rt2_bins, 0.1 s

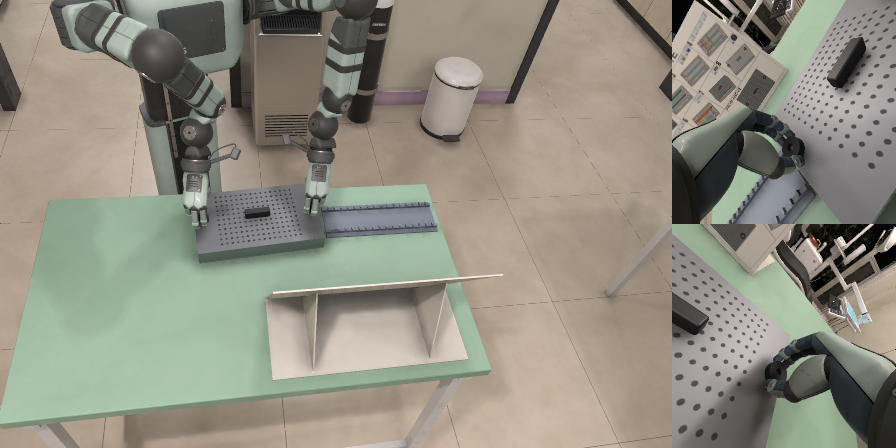R 385 -96 58, 0 1 -100, 87 -49 0, 22, tips 12 21 104, 20 55 105, 5 57 106, -9 36 47. L 452 152 58, -1 -1 -100, -88 48 0, 22, tips 13 -20 104, 21 -55 105, 5 -55 105, -8 -36 47. Base. Camera 1203 -307 1048, -52 38 -77, 48 87 11

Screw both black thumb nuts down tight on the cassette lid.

0 128 128 128 127 129 88 231 129 129 127 128 127 128 128 128 128 128 128 128 128 128 128 127 128 88 232 128 128 128 128 128 128 128 128 128 128 128 128 128 128 128
